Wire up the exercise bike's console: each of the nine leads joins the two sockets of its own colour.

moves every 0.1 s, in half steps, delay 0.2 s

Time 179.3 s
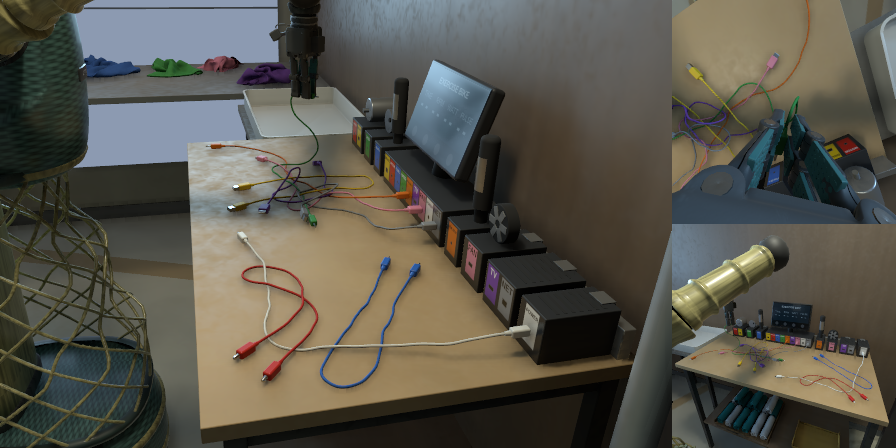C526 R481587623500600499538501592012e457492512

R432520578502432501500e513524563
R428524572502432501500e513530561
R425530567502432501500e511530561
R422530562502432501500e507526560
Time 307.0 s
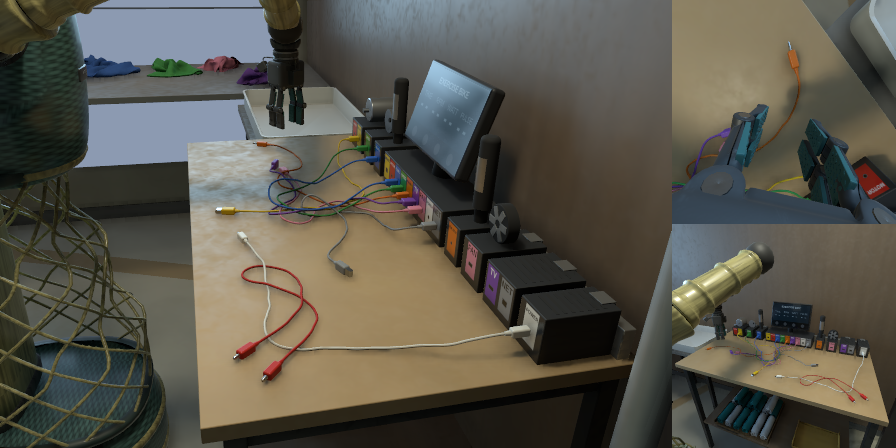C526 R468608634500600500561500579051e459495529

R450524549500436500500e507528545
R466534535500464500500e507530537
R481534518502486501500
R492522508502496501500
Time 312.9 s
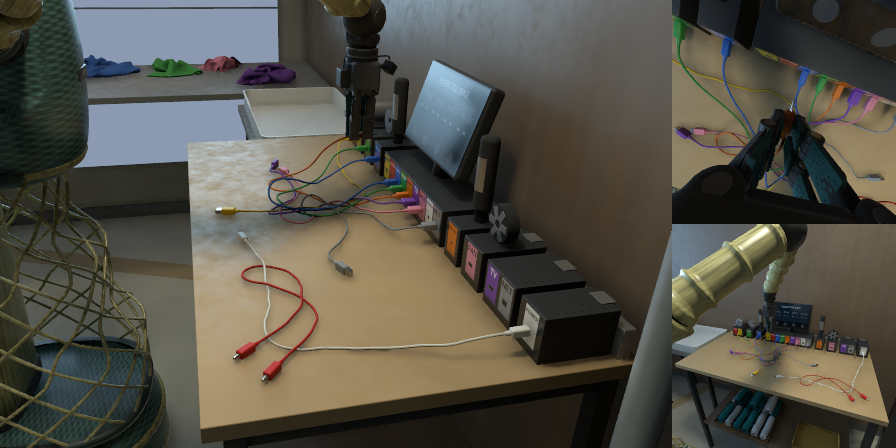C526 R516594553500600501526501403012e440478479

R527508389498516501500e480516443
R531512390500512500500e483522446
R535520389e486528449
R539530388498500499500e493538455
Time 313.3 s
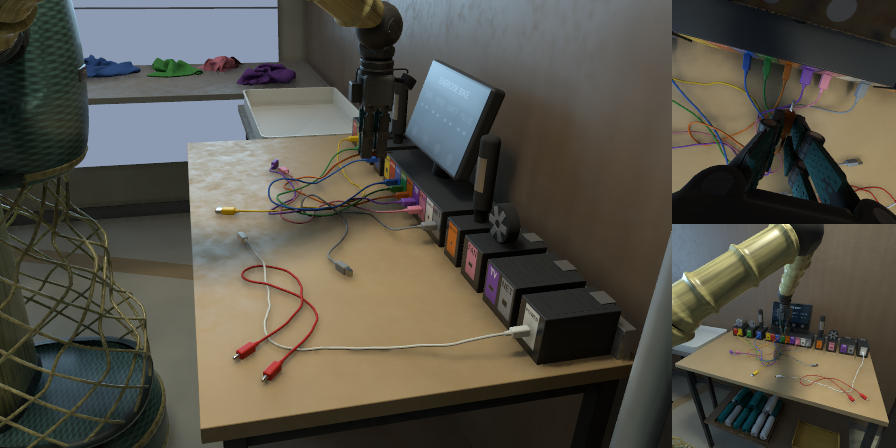C526 R523596526500600501513501401012e436482466

R544536387498494499500e498544458
R545542390498490499500e502552461
R545542392498490499500
R544548404498490499500
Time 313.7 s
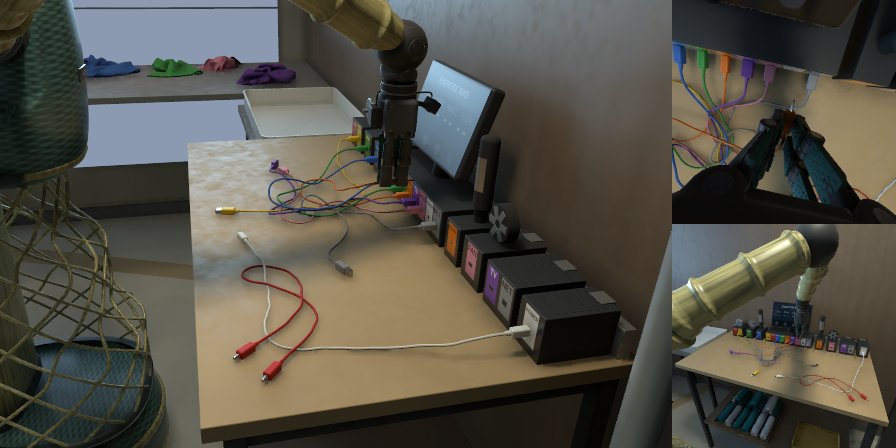C526 R531602504500600500516501401012e436492456

R540554424501492498500
R531556459
R522552487499498498500e521538507
R511534505
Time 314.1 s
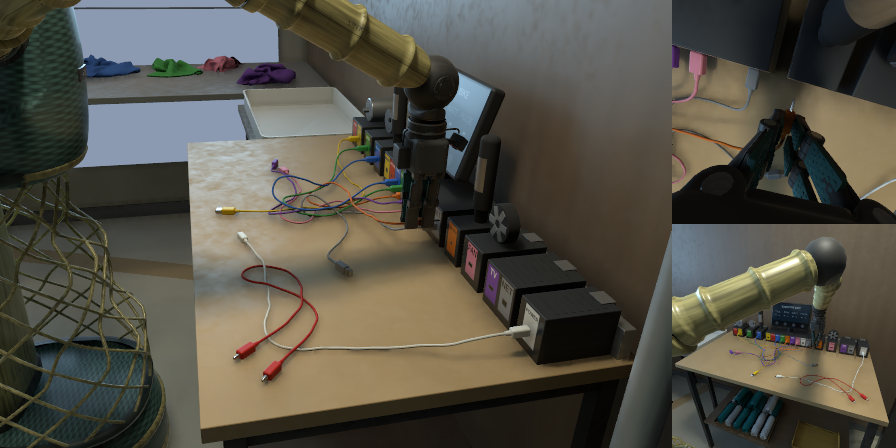C526 R540613485499600501522501402012e439502453

R502514507
R499500504
hold
hold
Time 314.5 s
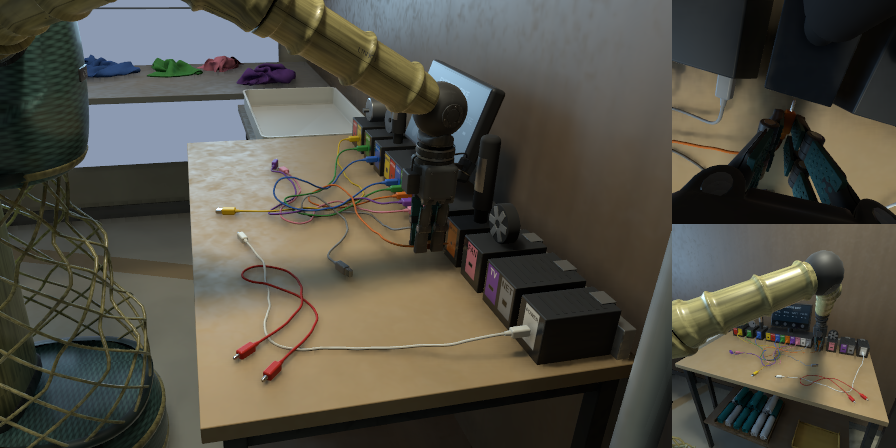C526 R542620485500600500522500403012e441505455

hold
hold
R499498502
hold
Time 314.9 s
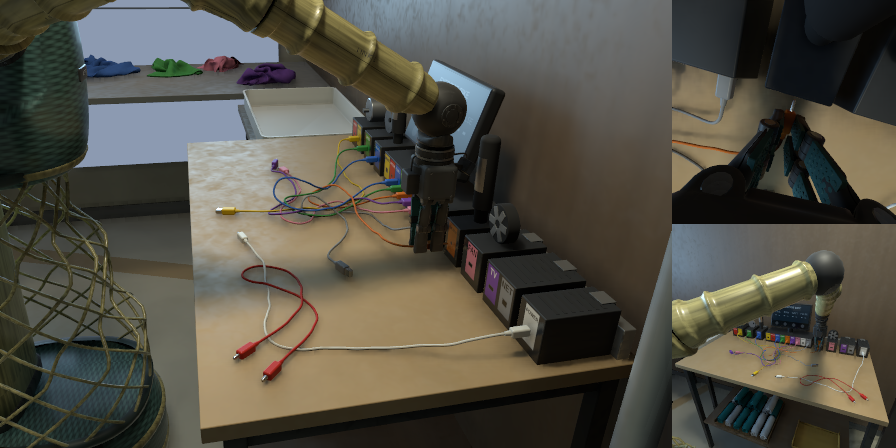C526 R542620485500600500522500403012e441505455

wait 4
R499498502
hold
hold
R501500504
R505500505
R507500506
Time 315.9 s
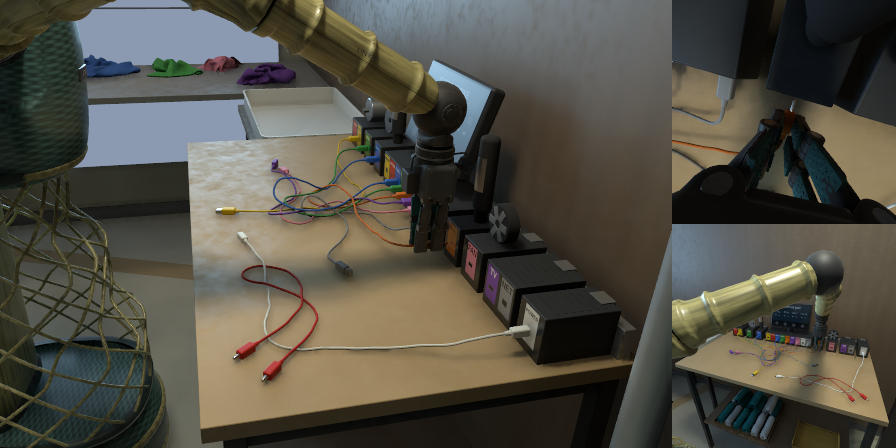C526 R542620485500600500522500403012e441505455

R509498504
R511498505
R513498505
hold
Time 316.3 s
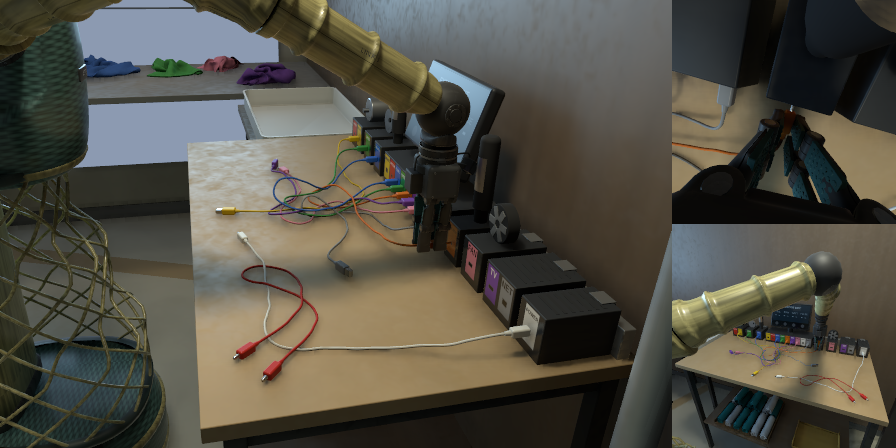C526 R544620486500600500522500403012e442506457

hold
hold
R510498503
R517498506
R521498507
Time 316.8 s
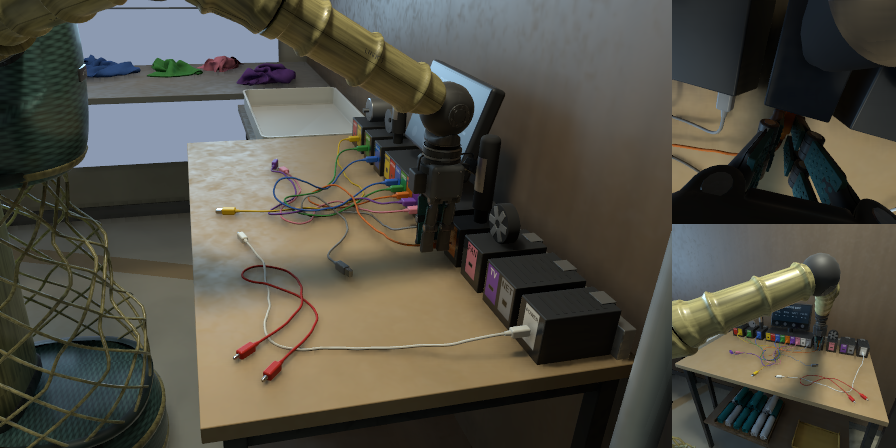C526 R545620486500600500522500403012e443507458

R525498508
R521498506501500498500
R515498504
R507498504
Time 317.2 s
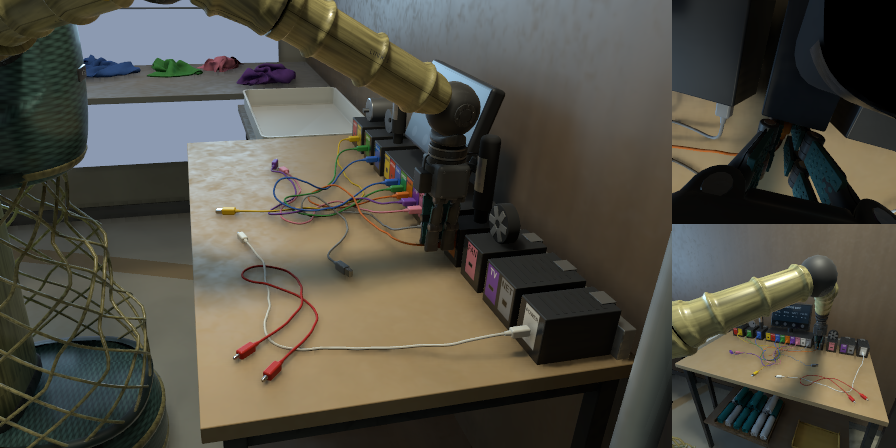C526 R547620486498600500523500403012e445509460

R498498501
R497498503
R498498501
hold
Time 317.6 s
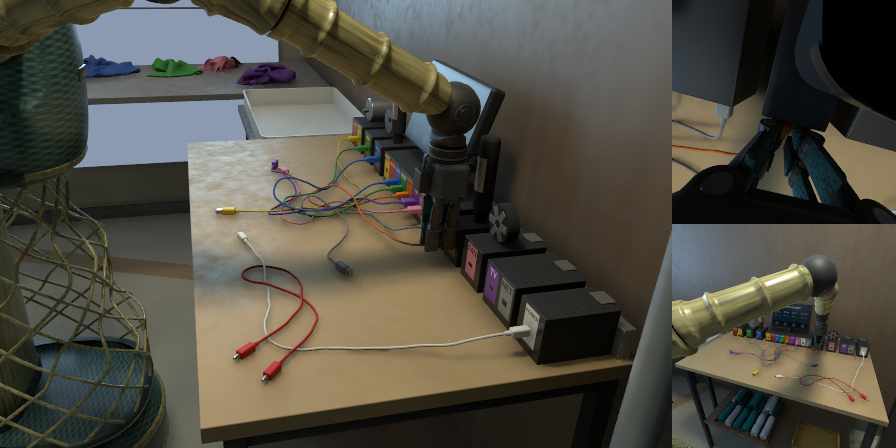C526 R547620486500600500522500402012e444507459

hold
R497496503500498500510
R497496503500498500509
hold
R500500500
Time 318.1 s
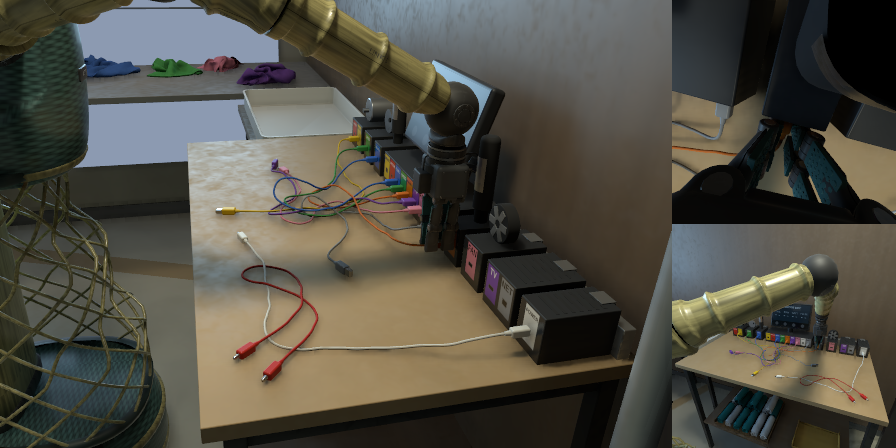C526 R547620487500600500523500403022e444507459

R498494499
R496480499e490494489
R488460499500506500500
R474446495500516500500
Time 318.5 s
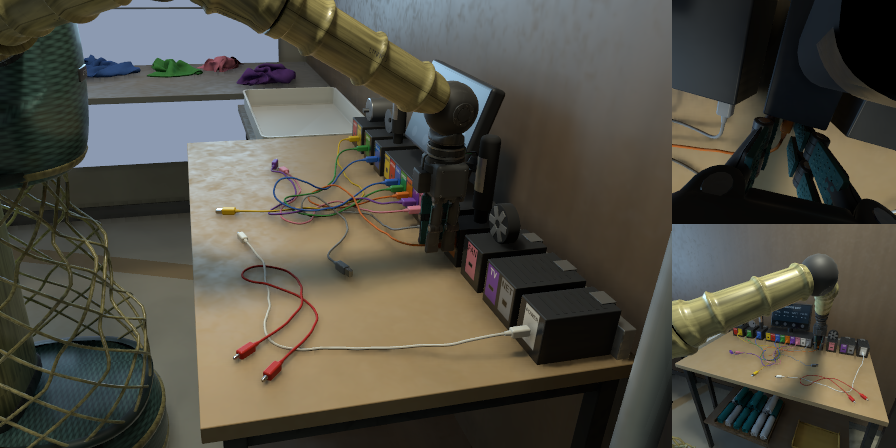C526 R547619486500600500523500403021e443506458

R454446492500532500504
R429462488500552500500
R415480486500568500508e444446461
R411490485499576502500e445450465
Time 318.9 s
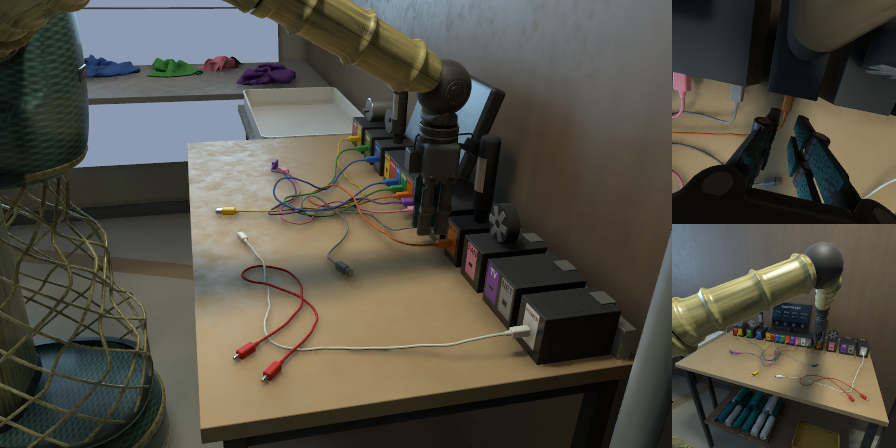C526 R539609485500600500505500400025e435496453

R414496488499578502512e452450477
R417502493499580502500e457448489
R420508496499576502511e464452497
R427518495499570502500e473460501
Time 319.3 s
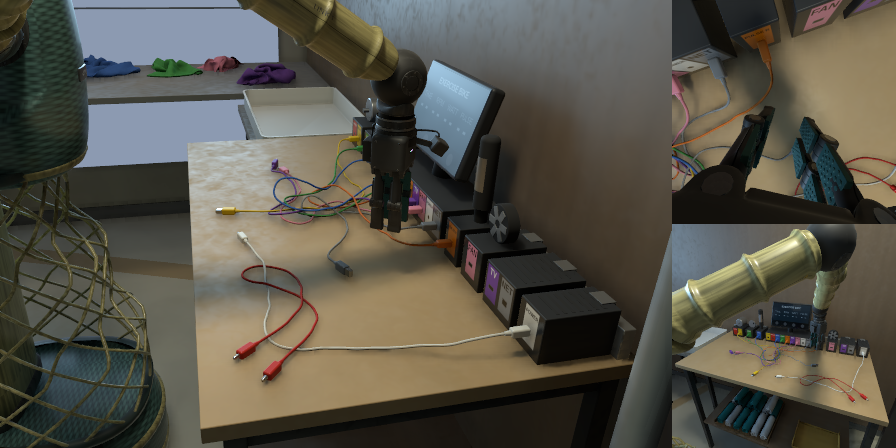C526 R521608482501600500451500413045e424485447

R443528496499554502500e484476504
R466536497499530502500e500494506
R482532499e505504503
R494516500500502500500e504504501
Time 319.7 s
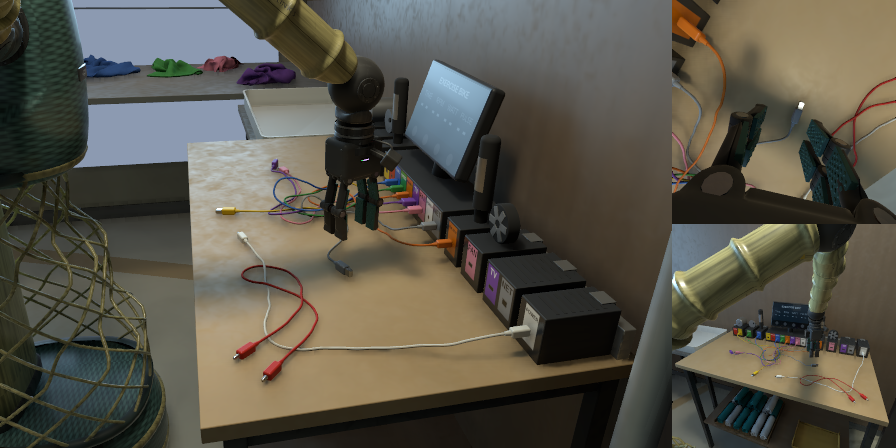C526 R506612481500600500417500444055e420479448

R498506501e502502501
Re502500501
hold
hold
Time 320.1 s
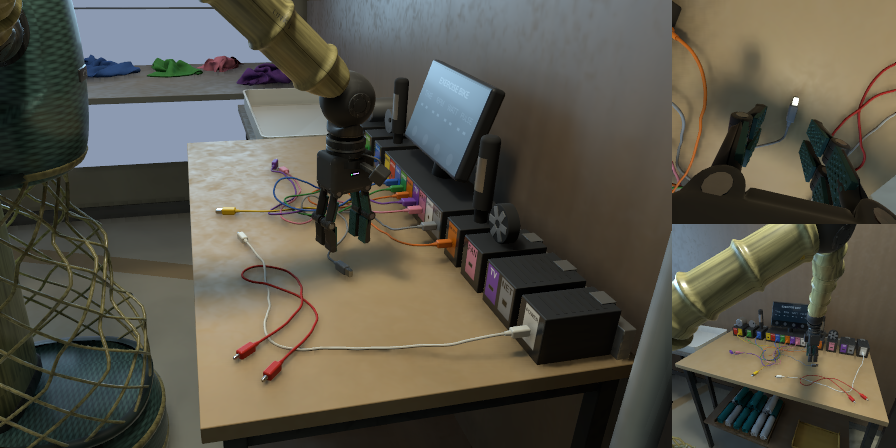C526 R505616481500600500416500446055e421480448

hold
hold
R496508499500498500471
R491522496500496500470
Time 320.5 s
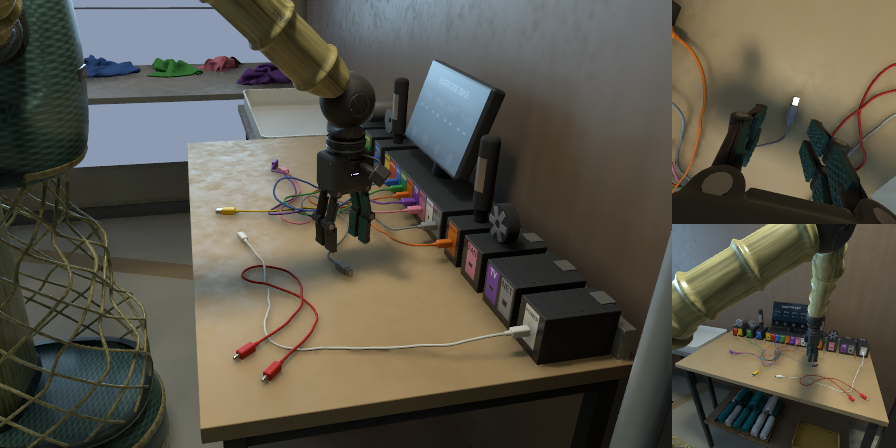C526 R505616481500600500416500445055e421480448

R489538495500494500500
R491544496500494500500e513522497
R494536498e511520497
R498522499e508512500
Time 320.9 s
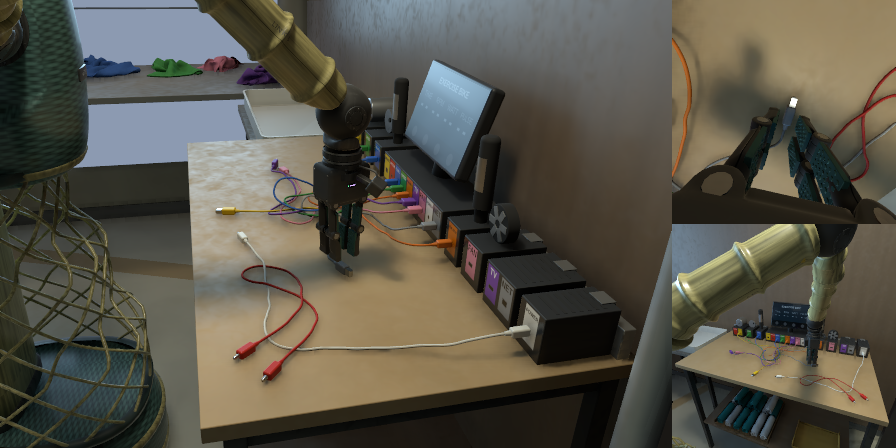C526 R503623480500600500418500442025e423483447

Re504504501
hold
R498498501500500500475
hold
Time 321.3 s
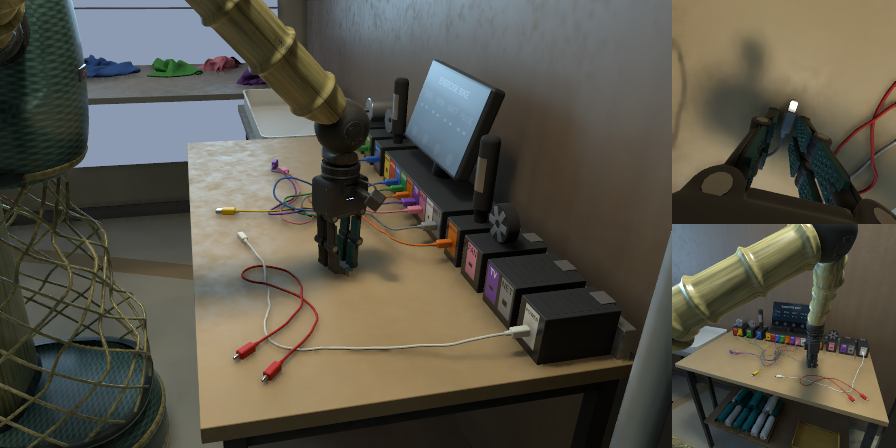C526 R503626480500600500418500442025e424484447

hold
hold
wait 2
R503492495504492493500
R506484485510484484500
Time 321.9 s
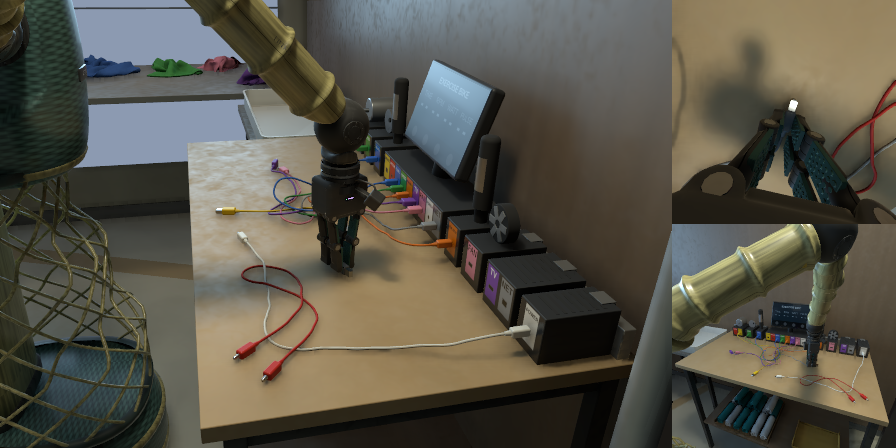C526 R503626480500600500418500442012e424484447

R508474469523472475500e428518419
R511470459533460467500e408536400
R514476460535460470500e409562396
R515488467531464477500e425582408
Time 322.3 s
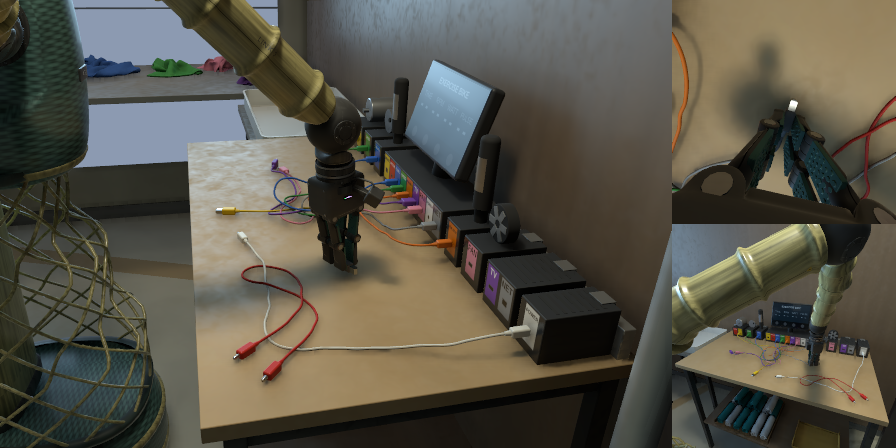C526 R505622475512598513430518431012e410488432

R515494473528468480500
R513498474527470482500
R511496472529468485500
R514498471530468487500
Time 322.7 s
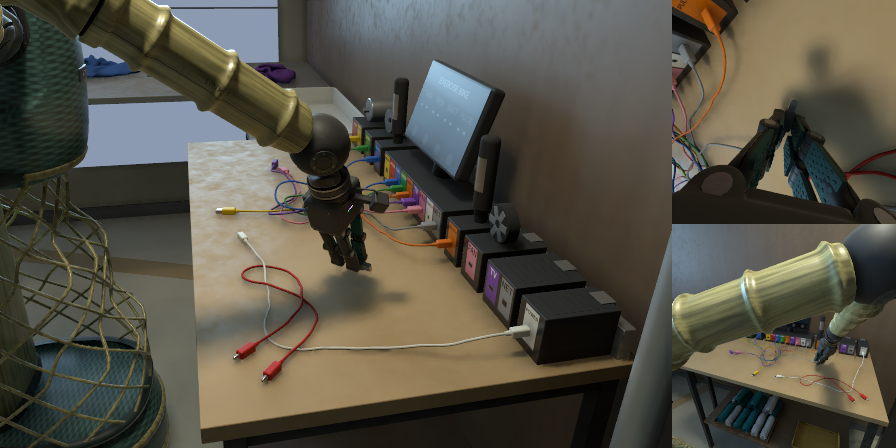C526 R508620469522589539455545423012e396509414

R515498473532468488500
R515498475532468488500
R517500475533466492500e543534517
R519504474536464495500e579522539
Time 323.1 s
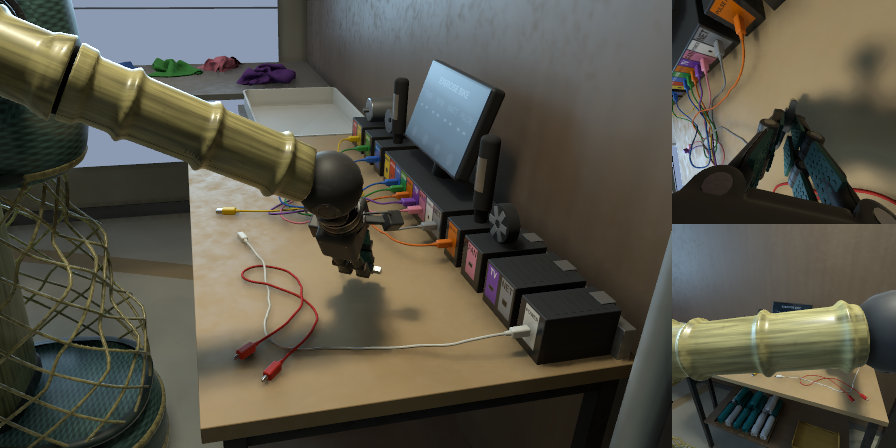C526 R511620462517576563478565428012e394526409

R525506475538462495500e604520560
R524506477536466497500e610534568
R522506481529470499500e611548574
R519508484524472502500e605562581
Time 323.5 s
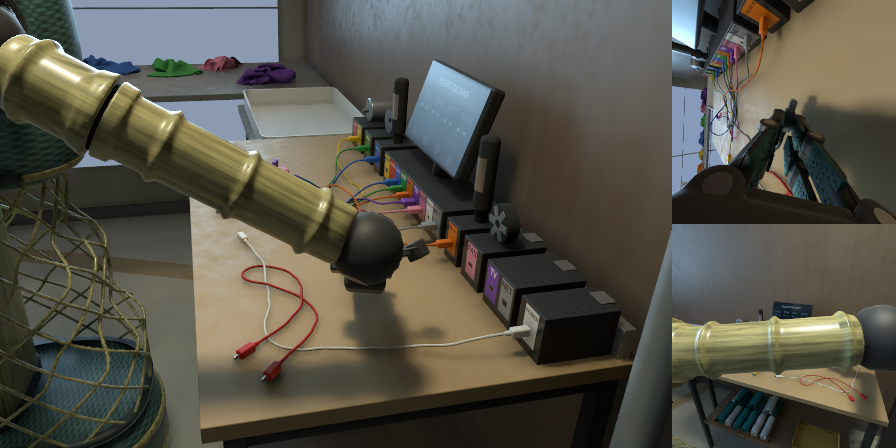C526 R516621453499552585500585448012e413530420

R518510488524474502500e602582586
R514512493518480503500
R506516500512486503510
R499512502505492503506
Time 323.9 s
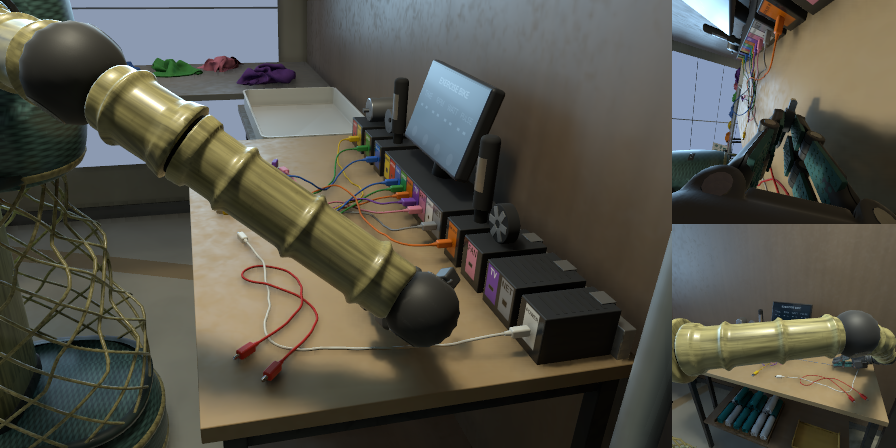C526 R520623448484538591507593463012e431542435

hold
hold
hold
R496504499500500500500
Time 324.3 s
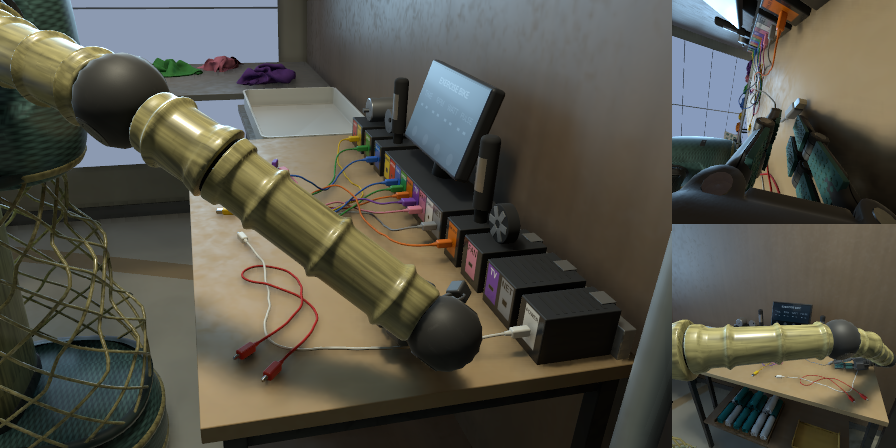C526 R521624448479534592507594467018e435548439

hold
hold
hold
hold
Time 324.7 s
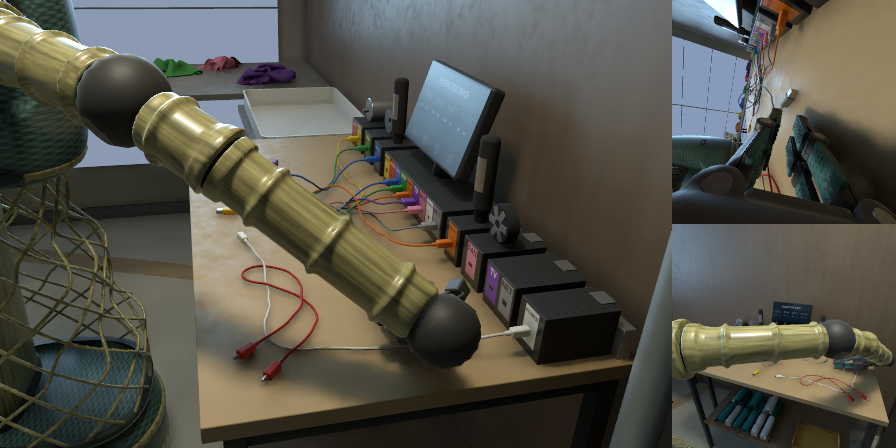C526 R521624449479534591508594466018e435550439

hold
hold
R499496502
hold
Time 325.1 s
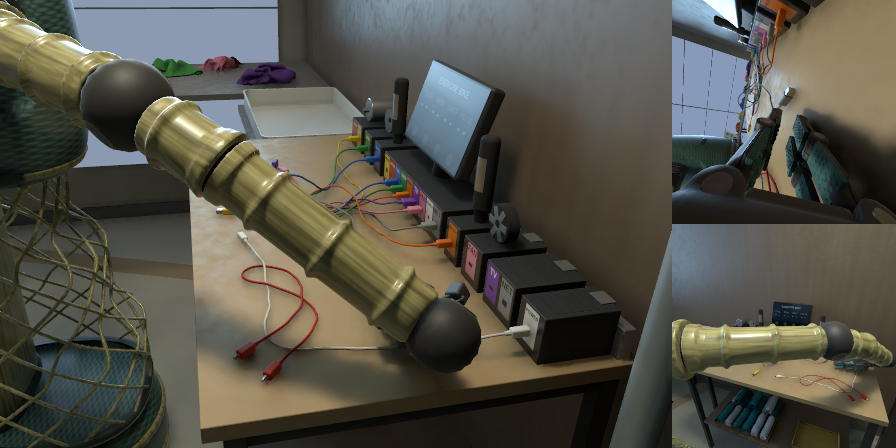C526 R521625448479534592507594467018e436551440

hold
R499488504490504497503
R499478504479508494507e470440463
R497466503469512494500e450422448
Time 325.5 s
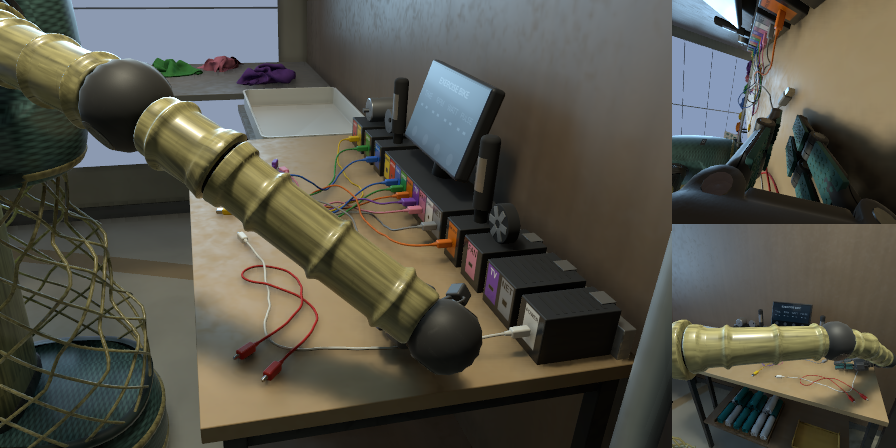C526 R521625447479535591507594466018e434547438

R497464503462516494500e435424440
R501466504458518495508e424434441
R503470513452522496500e420446442
R501476521447526497500e421458446
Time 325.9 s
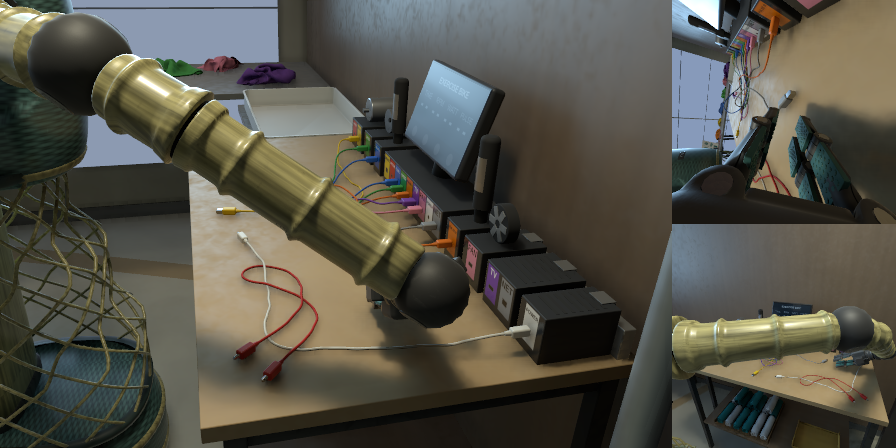C526 R521619448489556582506583444028e421530426

R501478527446530500509e436466461
R502486533445532504500e464452487
R503492538445534506507e495434511
R501494544446534511500e525414540
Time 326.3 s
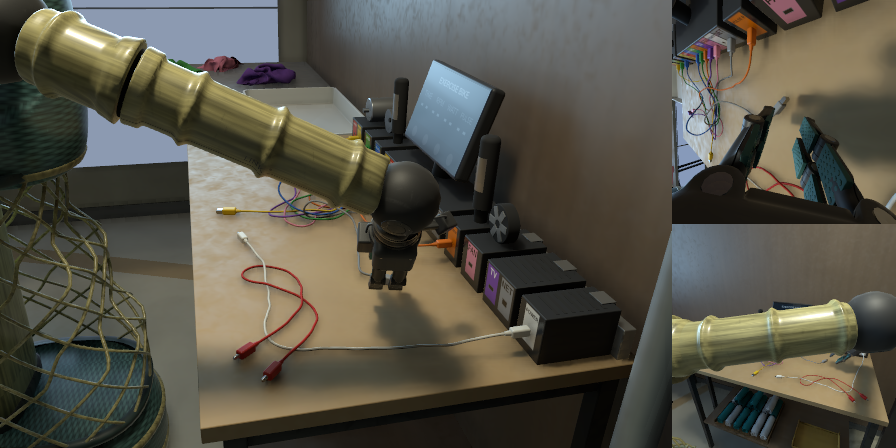C526 R522614453504583556493556418042e408520418

R501496546447534513504
R501502546451532514500
R500508541461528515500
R498512532472522511500
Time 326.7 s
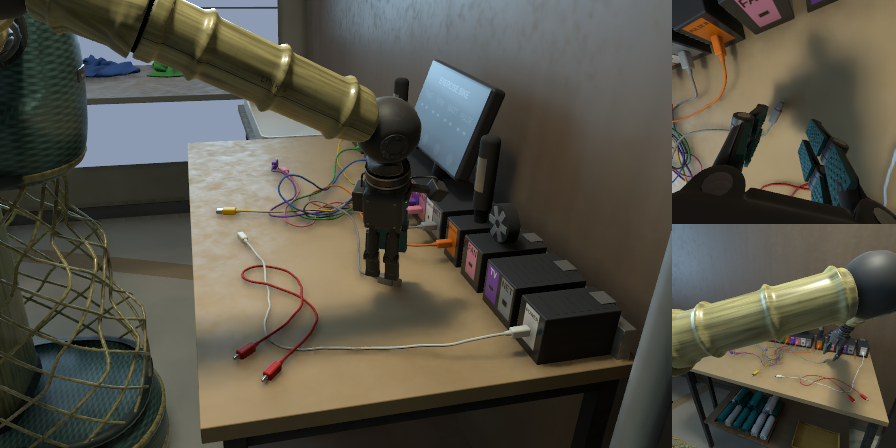C526 R522614461506598519467520408053e416499431

R497512518481514508500
R499510504493508504500
R500508492499502502503
R501508490502500501500
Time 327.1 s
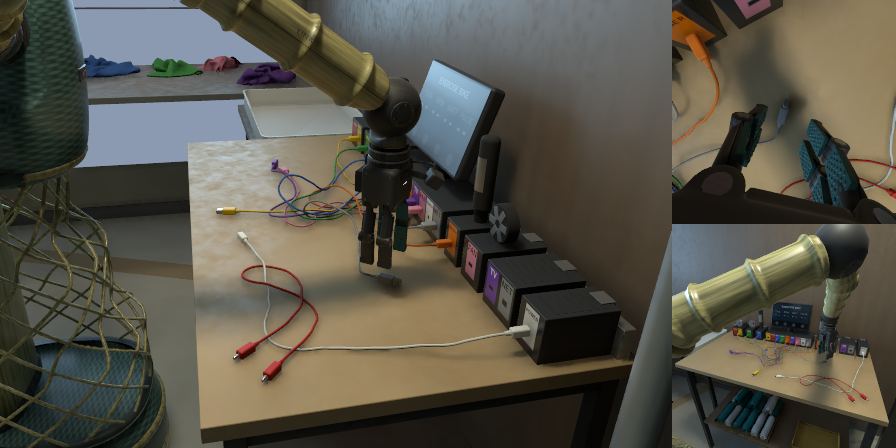C526 R522615468500600499453499412053e425492443

hold
hold
hold
hold
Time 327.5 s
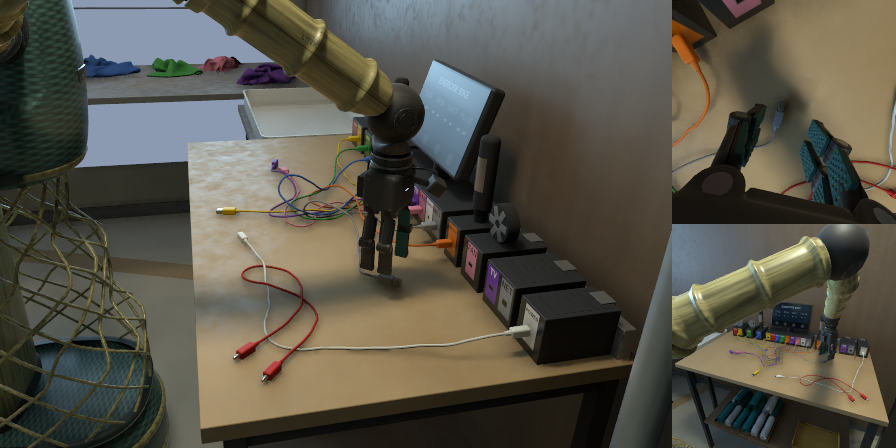C526 R522617466500600501453500412056e425492443

hold
hold
hold
hold
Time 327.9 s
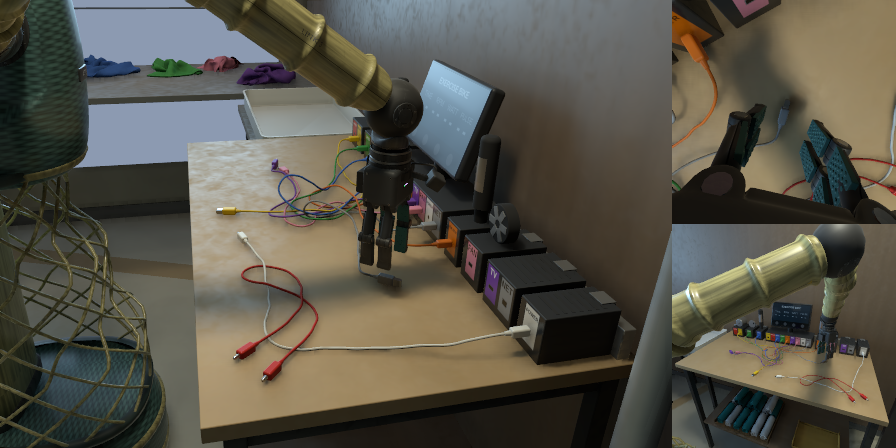C526 R522615468500600500453500412056e425493443

R495510505500498500469
R491520512500498500468
R491536512500496500500e509518498
R494544509e513524499
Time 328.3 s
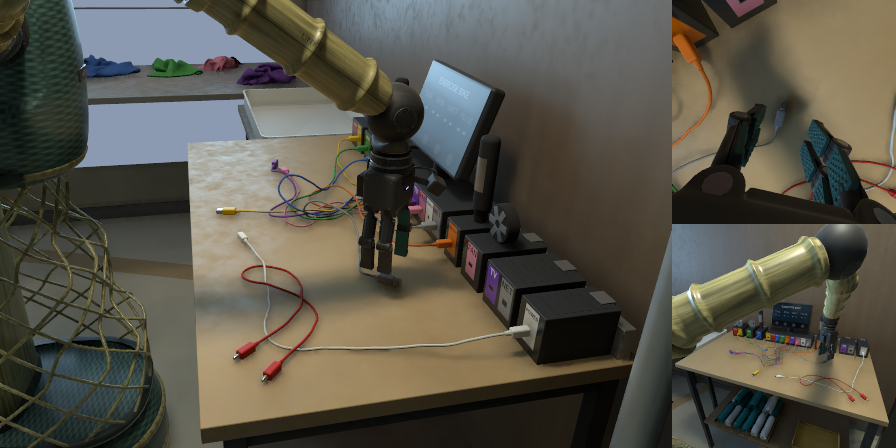C526 R521618467500600500454500411052e425493443

R495540503e510518501
R498524501e506510502
Re504504501
R497498503
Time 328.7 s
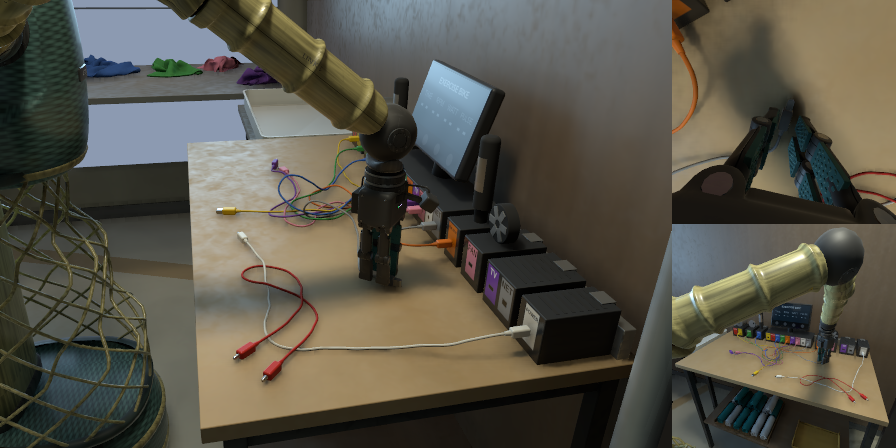C526 R520626468500600501455500411024e428497443

R499498502498500499476
hold
R500500500
hold
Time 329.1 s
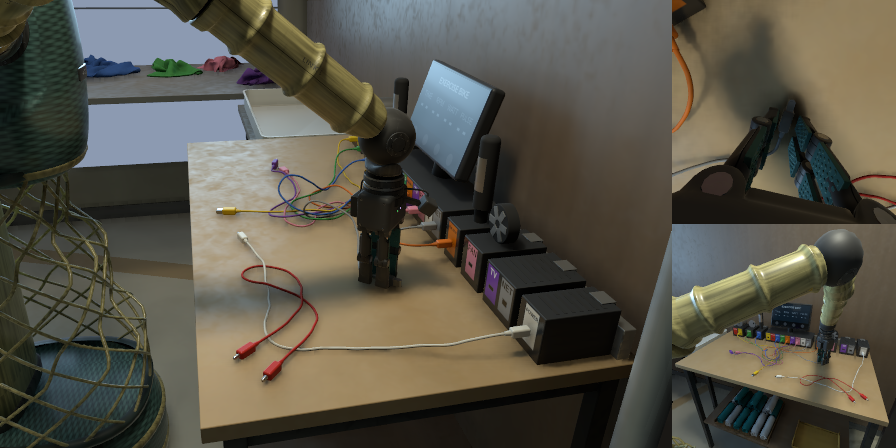C526 R520627468500600500455500411014e428497443

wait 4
R499498504
hold
hold
R499498502
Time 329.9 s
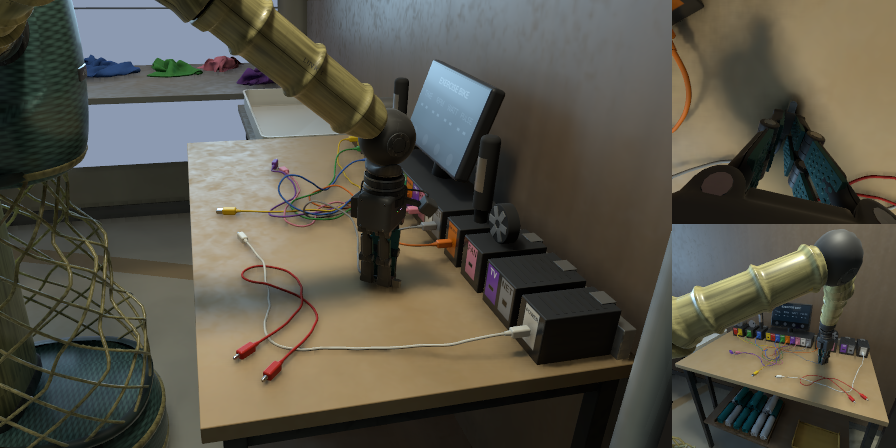C526 R520627469500600500455500411012e428497443

hold
R499496502
R499484502500506500500
R499468502500514500500
R497448503501526502500e485474500
R494436507503540505500e481466501
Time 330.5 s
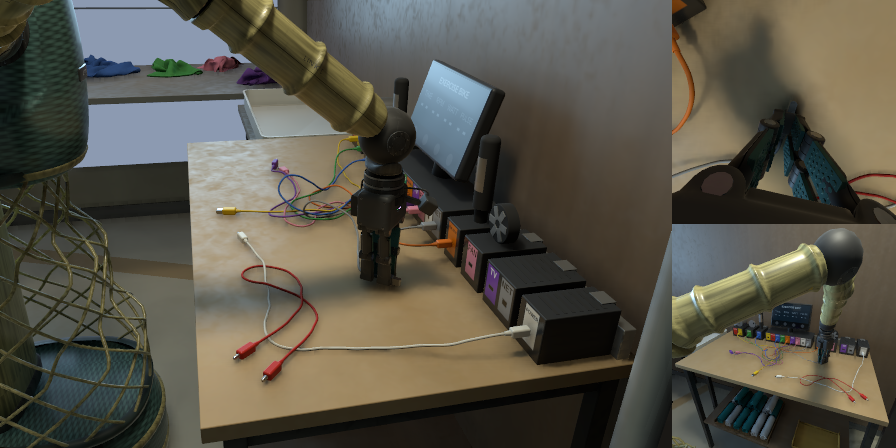C526 R520625469500600500452500412012e427495443

R488436515506558508500e481464503
R484440523512572511500e483466504
R480444528515580512500e478470498
R480448528518582511500e471472491
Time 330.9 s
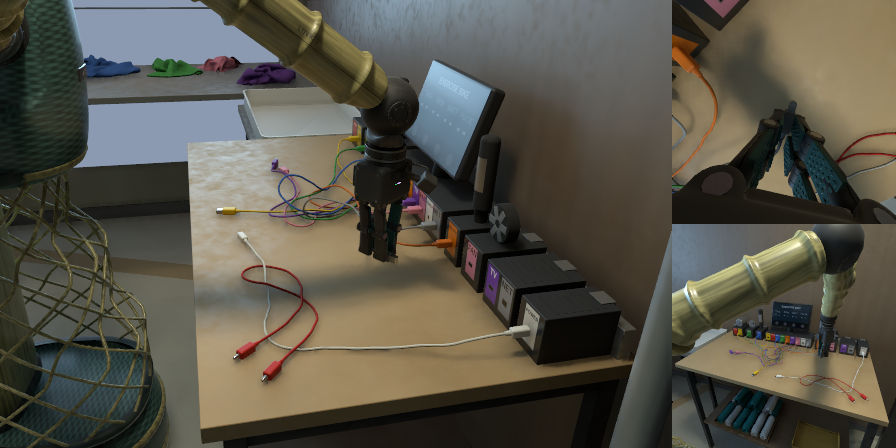C526 R518612471497600504425501434012e423487444

R480452528521580507500
R483454527520574503500
R484464521516556502500
R490476514512536501500
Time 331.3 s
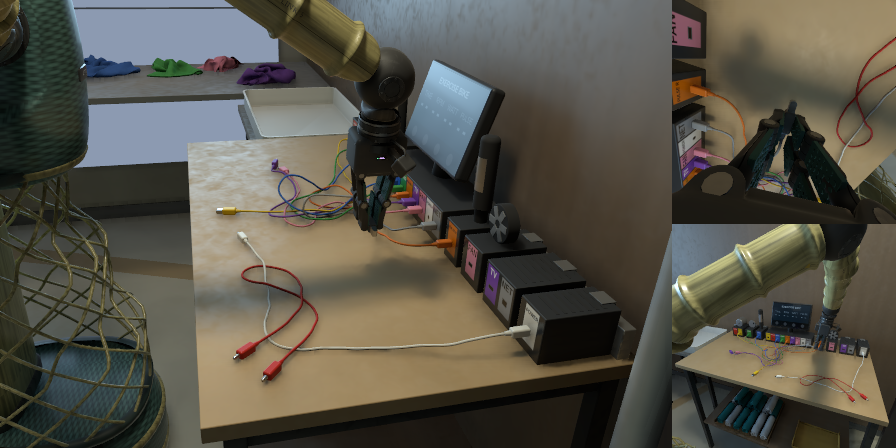C526 R514601477498598521401500489012e415480442

R496486507519518499500e471522459
R499490504530506497500e465554435
R498492499534500496500e465570429
R500490500534500494500
